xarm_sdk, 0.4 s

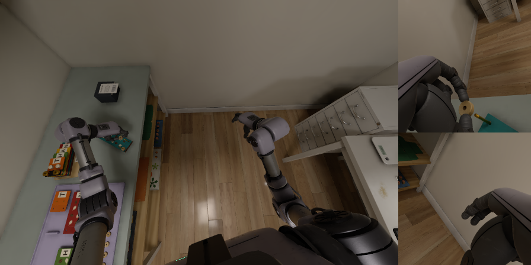R 410 -300 146, 0 0 -100, 99 15 0, 88, tips 15 -4 125, 25 98 125, 5 99 125, -11 40 66, -27 37 59. L 566 320 95, 0 0 -100, -27 96 0, 8, tips 15 -29 108, 22 -60 110, 5 -44 65, -12 -42 57, -28 -40 52. Base. Head -17 69. Camera 213 -16 784, 35 -11 -93, -29 -96 0
right.set_servo_cartesian([409.8, -300.0, 146.3, -179.8, 0.0, 98.7])
right.set_gripper_position(777)
right.move_thumb(14.9, -4.4, 124.9)
right.move_index(25.2, 98.1, 125.5)
right.move_middle(5.0, 98.5, 125.1)
right.move_ring(-11.3, 40.4, 66.1)
right.move_little(-27.0, 37.4, 59.1)
left.set_servo_cartesian([566.2, 320.0, 94.7, 180.0, -0.1, -164.1])
left.set_gripper_position(68)
left.move_thumb(14.7, -29.4, 108.4)
left.move_index(22.0, -59.6, 109.6)
left.move_middle(5.0, -44.4, 64.6)
left.move_ring(-11.7, -42.2, 57.2)
left.move_little(-27.6, -39.5, 52.0)
base.move(0.0, 0.0, 0.0)
head.move(-17.1, 68.8)

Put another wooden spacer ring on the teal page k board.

right.set_servo_cartesian([409.9, -300.1, 146.4, -179.8, 0.0, 98.7])
right.set_gripper_position(778)
right.move_thumb(15.1, -4.1, 125.0)
right.move_index(25.6, 97.6, 125.4)
right.move_middle(5.0, 98.7, 125.1)
right.move_ring(-11.4, 40.4, 66.2)
right.move_little(-27.3, 37.3, 59.2)
left.set_servo_cartesian([569.9, 318.6, 69.5, 180.0, -0.1, -164.1])
left.set_gripper_position(0)
left.move_thumb(15.7, -33.2, 107.0)
left.move_index(22.1, -56.1, 108.1)
left.move_middle(5.0, -43.9, 65.0)
left.move_ring(-11.5, -41.8, 57.5)
left.move_little(-27.3, -39.1, 52.3)
head.move(-17.0, 68.8)
